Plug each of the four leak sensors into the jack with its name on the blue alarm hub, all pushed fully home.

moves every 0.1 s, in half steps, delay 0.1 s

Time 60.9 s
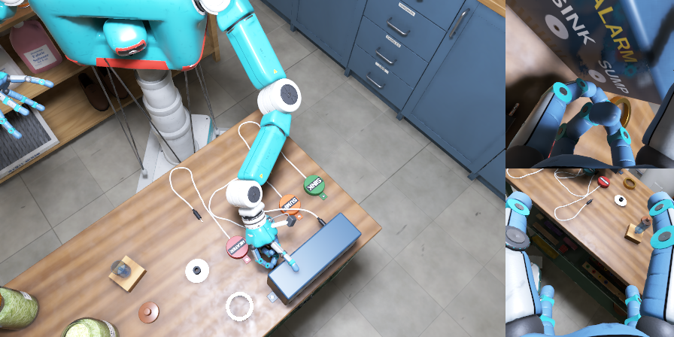C564 R363691384578554469444539427126t500427623i572500623m500572623r428500623e275705436 L512758308536569438559431457066t500597606i501500621m500517579r492500623e514716410

hold
Li509500501r491500500
Li512500502
Li511500502
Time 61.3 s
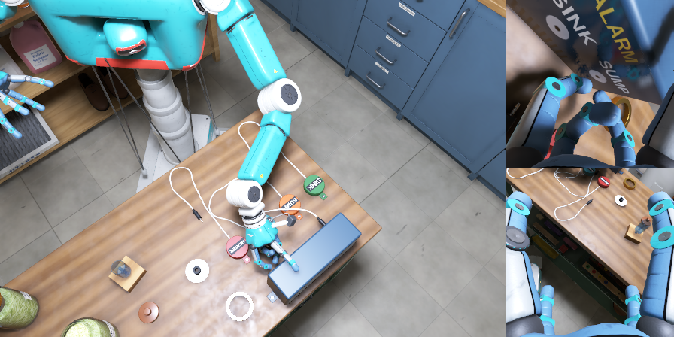C564 R363691384578554469444539427126t500427623i572500623m500572623r428500623e275705436 L512758308536569438559431457066t500597606i508500621m500517579r485500623e514716410

L500496500r498500500
hold
hold
hold
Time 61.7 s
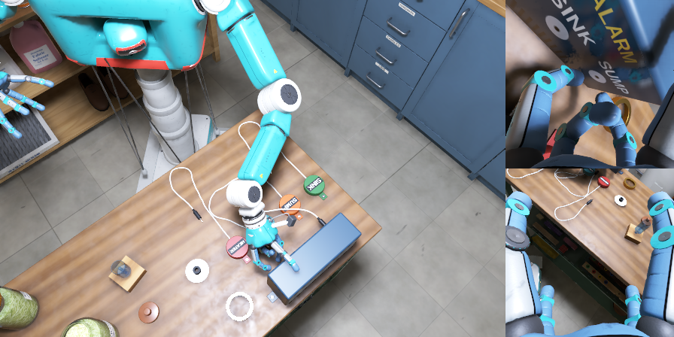C564 R363691384578554469444539427126t500427623i572500623m500572623r428500623e275705436 L512758308536569438559431457066t500597606i518500623m500517579r482500623e514716410

L489488515
L478480532500502500500
L465476550503504497500
L454478565506506496500
